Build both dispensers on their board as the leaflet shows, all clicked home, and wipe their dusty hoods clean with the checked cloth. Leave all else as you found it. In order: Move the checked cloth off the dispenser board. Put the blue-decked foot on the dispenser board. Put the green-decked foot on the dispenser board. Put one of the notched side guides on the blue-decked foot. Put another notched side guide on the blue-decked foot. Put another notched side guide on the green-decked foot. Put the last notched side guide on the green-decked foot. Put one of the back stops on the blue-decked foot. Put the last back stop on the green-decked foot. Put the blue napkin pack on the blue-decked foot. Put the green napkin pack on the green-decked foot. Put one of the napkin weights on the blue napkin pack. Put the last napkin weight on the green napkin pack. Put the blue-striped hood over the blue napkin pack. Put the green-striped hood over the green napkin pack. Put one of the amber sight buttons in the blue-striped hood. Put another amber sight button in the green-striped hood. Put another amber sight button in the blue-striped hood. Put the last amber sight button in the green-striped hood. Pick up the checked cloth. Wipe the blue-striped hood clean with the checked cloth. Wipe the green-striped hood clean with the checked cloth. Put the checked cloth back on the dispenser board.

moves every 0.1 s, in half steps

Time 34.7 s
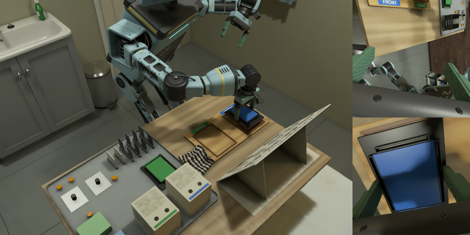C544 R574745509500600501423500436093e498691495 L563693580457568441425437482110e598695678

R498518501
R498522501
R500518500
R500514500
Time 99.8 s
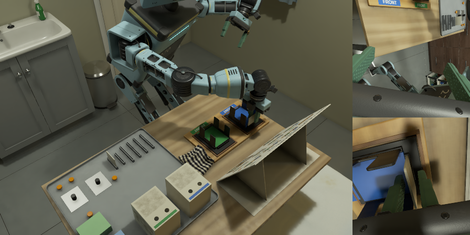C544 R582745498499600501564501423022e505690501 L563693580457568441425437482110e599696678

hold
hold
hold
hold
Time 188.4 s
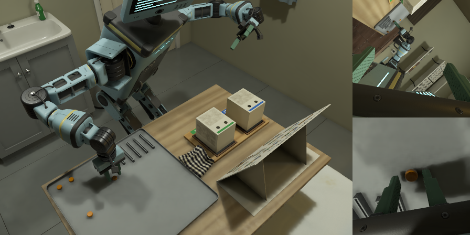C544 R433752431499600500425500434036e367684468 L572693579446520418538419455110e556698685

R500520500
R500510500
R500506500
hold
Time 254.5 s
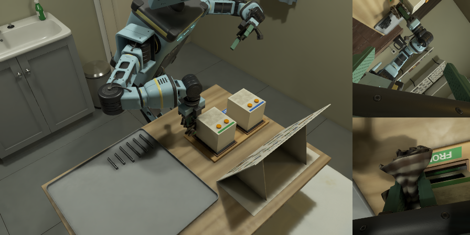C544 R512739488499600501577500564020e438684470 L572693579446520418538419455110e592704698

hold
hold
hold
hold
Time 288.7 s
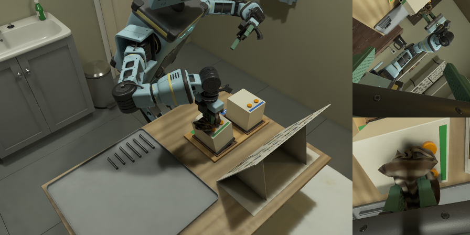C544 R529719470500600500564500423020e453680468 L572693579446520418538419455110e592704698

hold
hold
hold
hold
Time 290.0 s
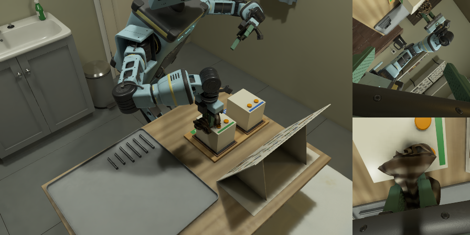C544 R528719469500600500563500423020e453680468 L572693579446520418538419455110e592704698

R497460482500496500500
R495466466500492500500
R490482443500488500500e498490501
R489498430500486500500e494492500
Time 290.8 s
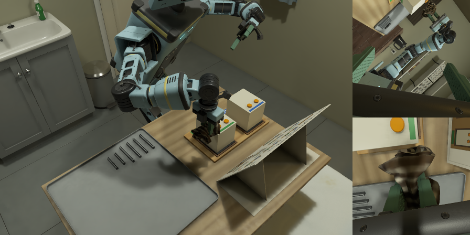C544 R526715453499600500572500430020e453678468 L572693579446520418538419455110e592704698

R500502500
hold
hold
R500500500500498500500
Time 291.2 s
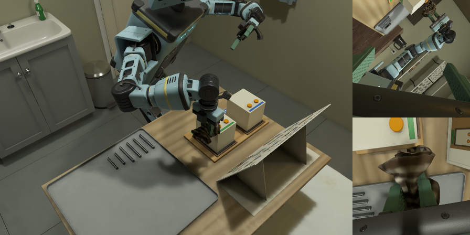C544 R526715453499600500572500430020e453678468 L572693579446520418538419455110e592704698

R499494502505502496500
R497486503512508490500
R495494504516514483500
R495520504517516481500
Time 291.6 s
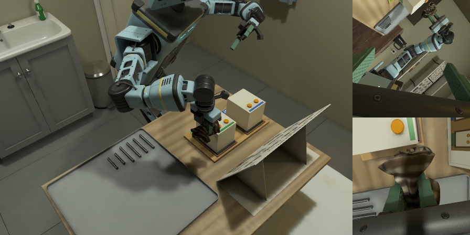C544 R525714454508599508567501425020e450679468 L572693579446520418538419455110e592704698

R495550504516514483500
R499574502511510488500
R501588502505506495500
R500592500
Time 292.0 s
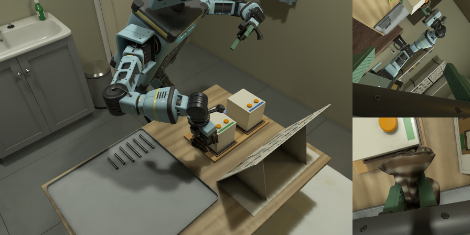C544 R525730455516598514562501422020e443683469 L572693579446520418538419455110e592704698

R500592500
R500592500
R500578500
R500560500e502508501
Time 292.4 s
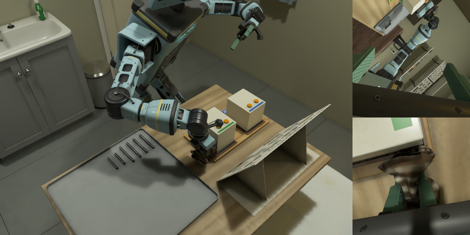C544 R525748455516598514562501422020e443688469 L572693579446520418538419455110e592704698

R500534500
R500514500
hold
hold
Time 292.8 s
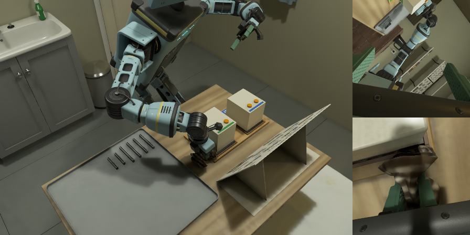C544 R525751455516598514562501421020e443688469 L572693579446520418538419455110e592704698

R500500500500502500540
R500500500500502500540
R500500500500500500539
hold
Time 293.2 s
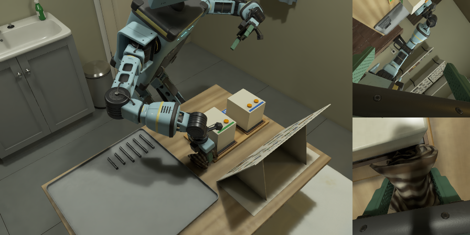C544 R525751455516598514562501421067e443688469 L572693579446520418538419455110e592704698

hold
hold
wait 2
R500478500500500500520
R500452500
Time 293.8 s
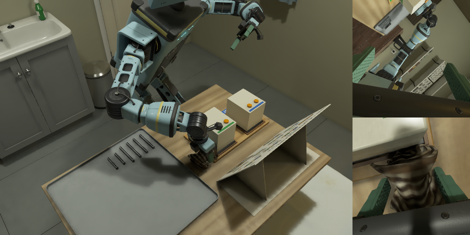C544 R525750455516598514562501421074e443688469 L572693579446520418538419455110e592704698

R496420499
R482402497499500502500
R452398491495500505500
R419412486493500510500
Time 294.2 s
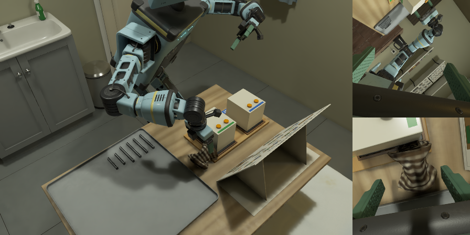C544 R520731454514598512562501421090e439684470 L572693579446520418538419455110e592704698

R393420481491500513500
R382428479492500515500
R381432478492500515500
R395440480491498513500
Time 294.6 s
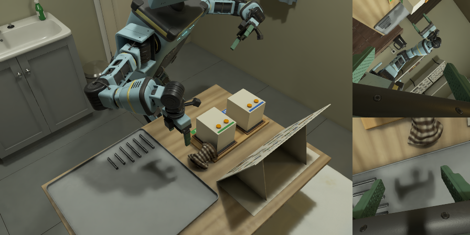C544 R500716450506600506561501421090e425680474 L572693579446520418538419455110e592704698

R418454484493500510500
R447472490496500507500
R474486495497500505500
hold
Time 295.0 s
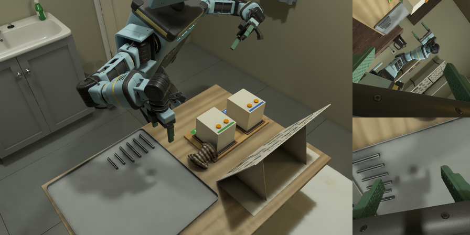C544 R484707447500600501562501421090e419679477 L572693579446520418538419455110e592704698

hold
hold
hold
hold
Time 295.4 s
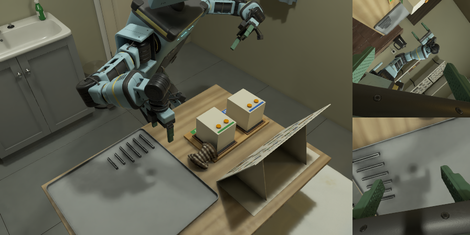C544 R484707447500600501562501421090e419679477 L572693579446520418538419455110e592704698

hold
hold
hold
hold
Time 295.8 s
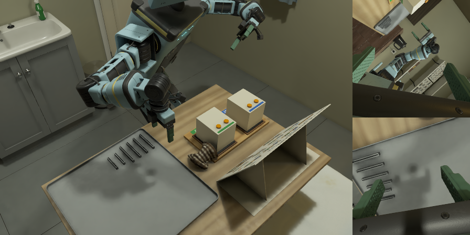C544 R484707447500600501562501421090e419679477 L572693579446520418538419455110e592704698

done
